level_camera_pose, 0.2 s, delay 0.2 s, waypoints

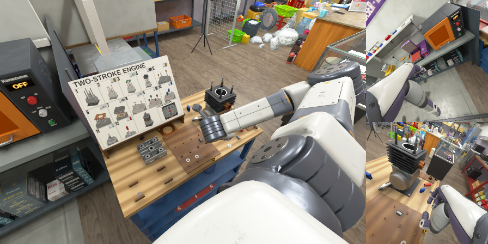R 143 566 448, -14 96 25, 82 -3 57, 13, tips 17 27 106, 17 66 108, 6 43 74, -10 40 66, -21 39 60. L -575 170 -157, 0 100 0, 70 0 -72, 96, tips 15 12 123, 21 -106 124, 4 -106 125, -13 -107 122, -28 -104 102. Base. Head -44 47. Camera 686, 0 73 68, 100 0 0
R536641362486596525582497557013t500500500i500500500m500500500r500500500l500500500 L356543211500600500570500428096t500500500i500500500m500500500r500500500l500500500 B500500500 E500500

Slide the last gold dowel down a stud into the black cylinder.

R533656352485596525583498556010t500502500i500500501m500500499r499500500l500501500 L356542211 E502500
